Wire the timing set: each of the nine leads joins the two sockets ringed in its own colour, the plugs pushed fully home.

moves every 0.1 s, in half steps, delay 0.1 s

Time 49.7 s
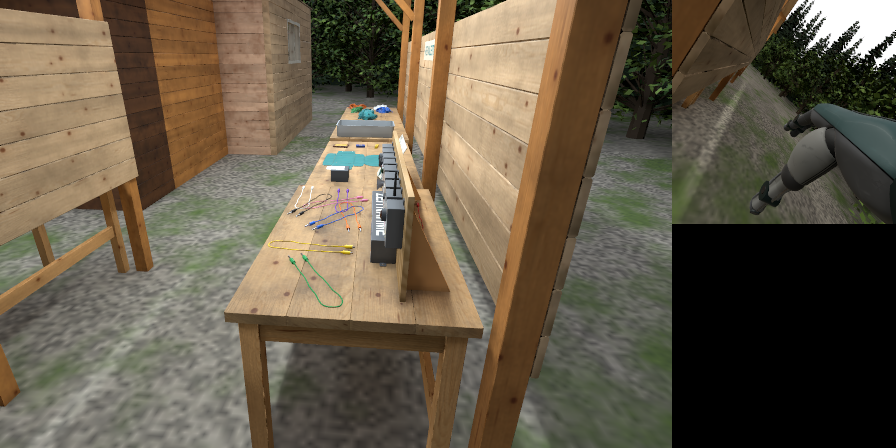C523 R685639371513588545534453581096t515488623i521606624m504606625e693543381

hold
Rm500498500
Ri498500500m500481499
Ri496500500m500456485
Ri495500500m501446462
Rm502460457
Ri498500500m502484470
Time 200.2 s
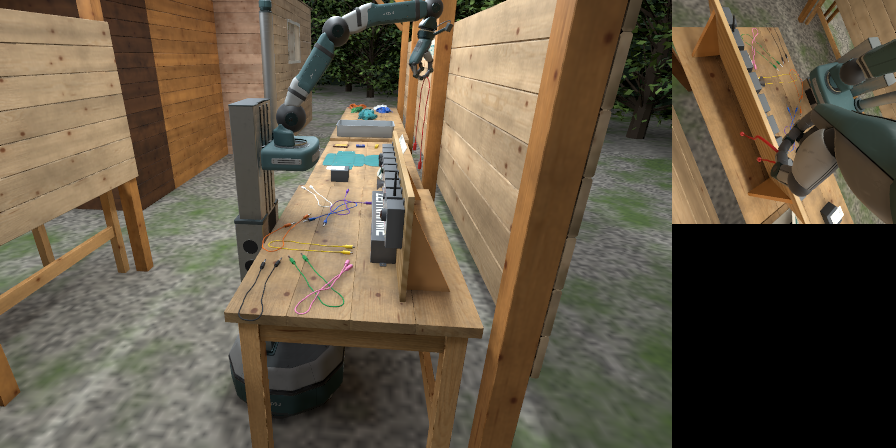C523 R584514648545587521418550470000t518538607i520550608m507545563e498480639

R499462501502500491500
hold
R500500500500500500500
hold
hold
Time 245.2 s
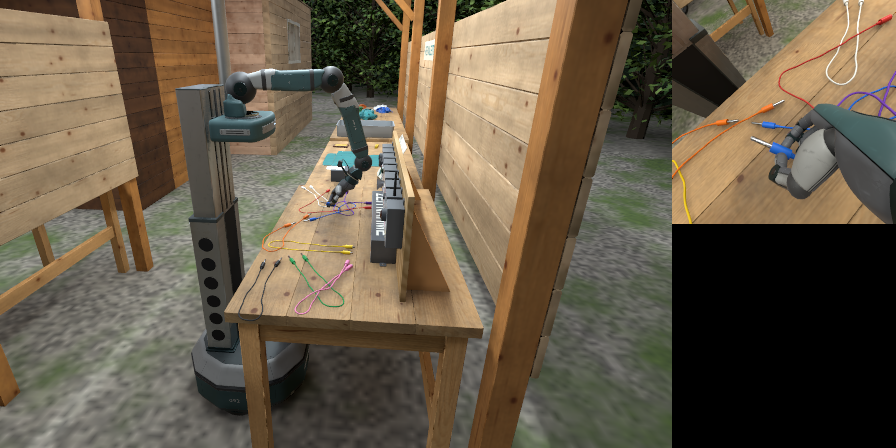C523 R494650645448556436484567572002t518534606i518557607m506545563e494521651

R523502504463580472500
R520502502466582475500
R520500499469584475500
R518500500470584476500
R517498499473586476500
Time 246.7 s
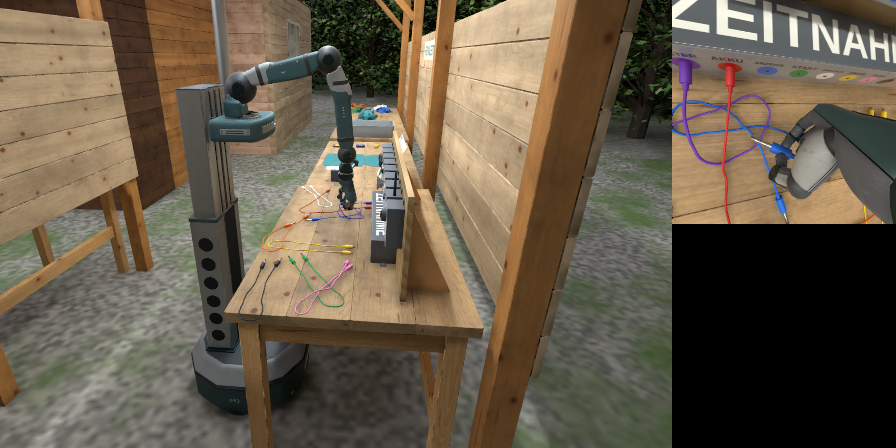C523 R507651651474580554538559429002t518534606i518557607m506545563e492504641

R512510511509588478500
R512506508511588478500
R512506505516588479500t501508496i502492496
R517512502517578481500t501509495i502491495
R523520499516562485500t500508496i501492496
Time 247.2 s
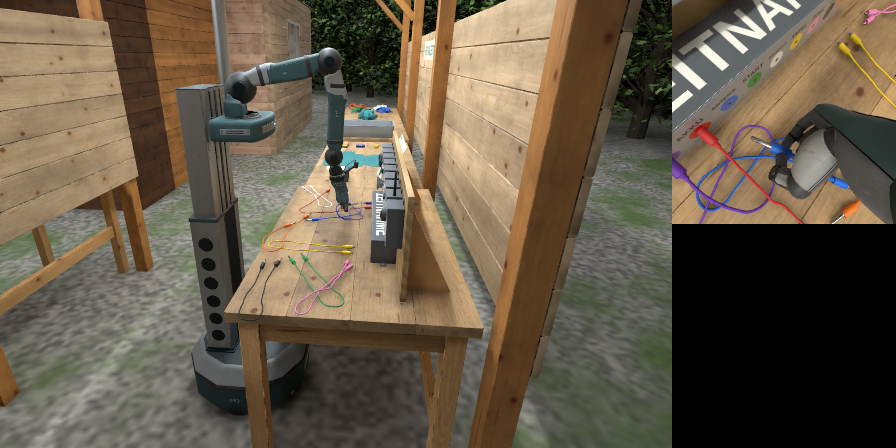C523 R512652654529575560495564423002t518534606i519557607m506545563e493508645

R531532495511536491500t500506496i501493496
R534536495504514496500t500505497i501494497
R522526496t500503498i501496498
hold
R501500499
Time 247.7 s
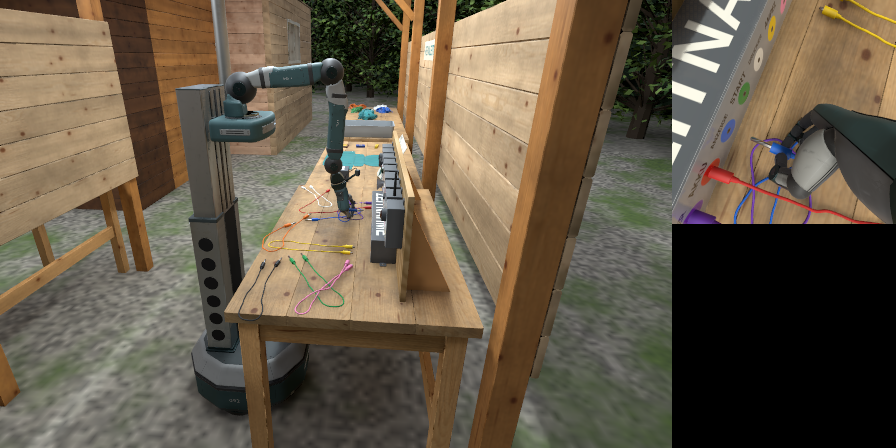C523 R520659653546569556482569430002t518534606i519558608m506545563e494516645

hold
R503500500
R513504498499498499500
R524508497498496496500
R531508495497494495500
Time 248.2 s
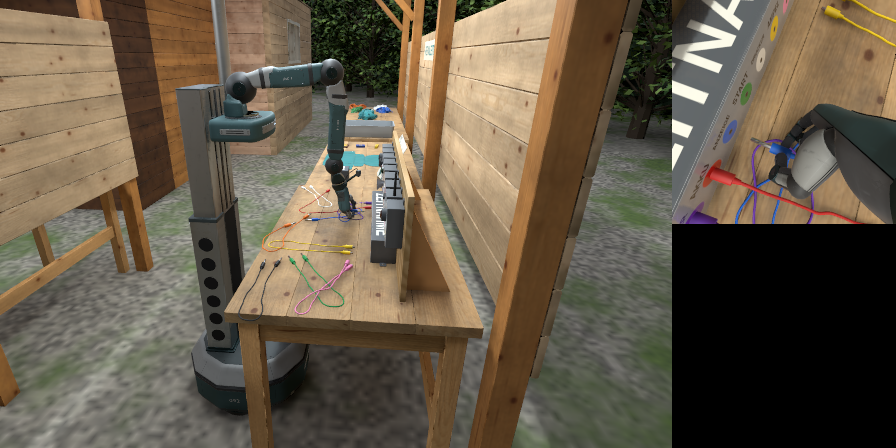C523 R522660653546569556484569429002t518534606i519558608m506545563e495517645

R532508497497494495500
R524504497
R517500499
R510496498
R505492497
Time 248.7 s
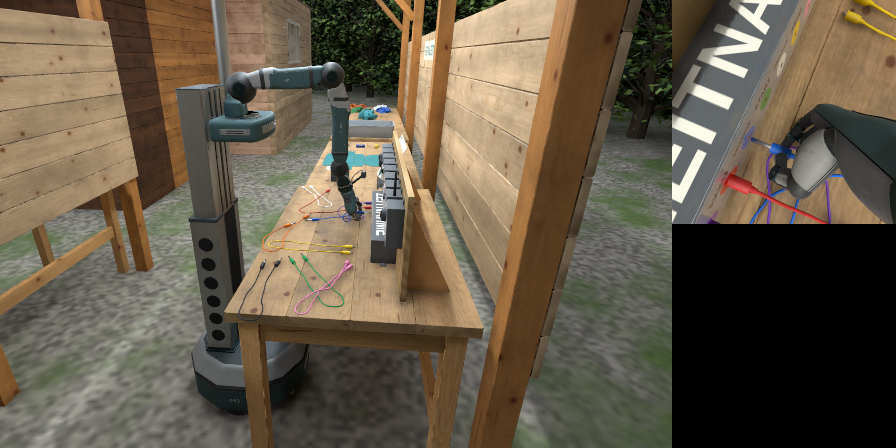C523 R528660652546568557487568428002t518534606i519558608m506545563e495518644

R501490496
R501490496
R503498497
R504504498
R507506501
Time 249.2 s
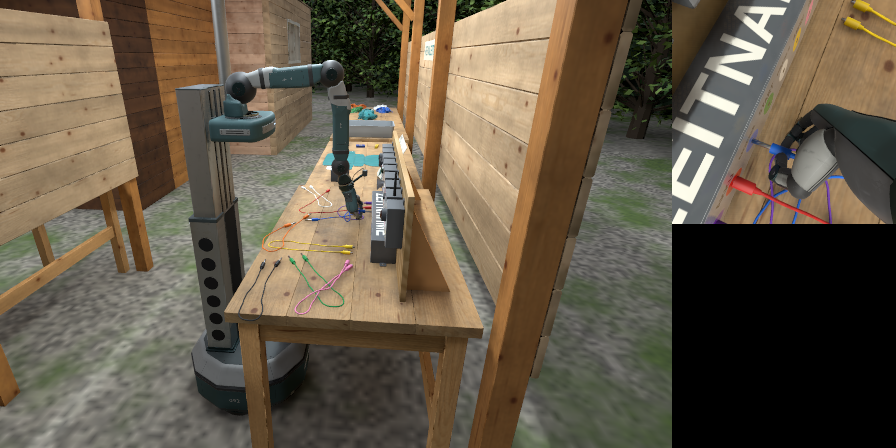C523 R528659651546568557487568428002t518534606i519558608m506545563e495517643

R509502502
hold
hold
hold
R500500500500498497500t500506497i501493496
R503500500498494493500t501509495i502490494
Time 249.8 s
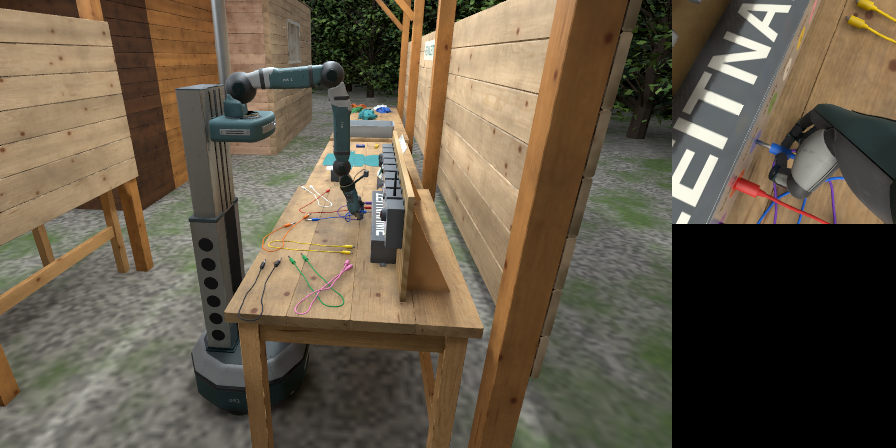C523 R529660652547568557488568428002t518534606i519558608m506545563e495518644

R506498500498492493500
R508498499t501511495i502488495
R513496501t501512494i502487493
R516498500t501515492i502485491
R517498502t502518490i504482488
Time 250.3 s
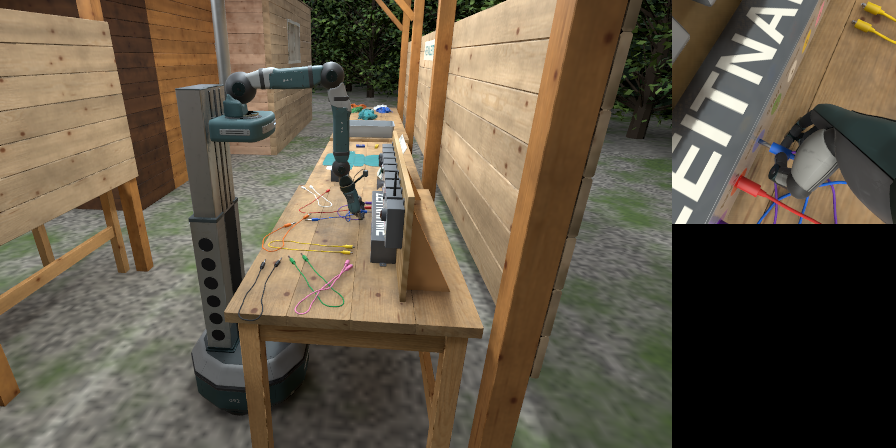C523 R530659652546567558493568427001t518535605i518557608m506545563e495518643

R521498500t503520488i505480486
R521498500t503522486i505478484
R520496499t503523485i505477483
R521496500
R527498500
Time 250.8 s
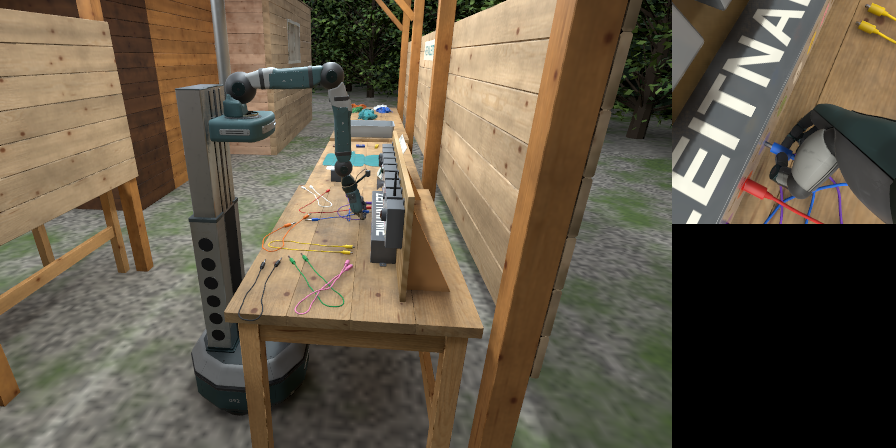C523 R533659651546568557492568427001t517536605i518558608m506545563e495518643

R528496501i506476482
R531494501
R533494502
R527496500
R523496499
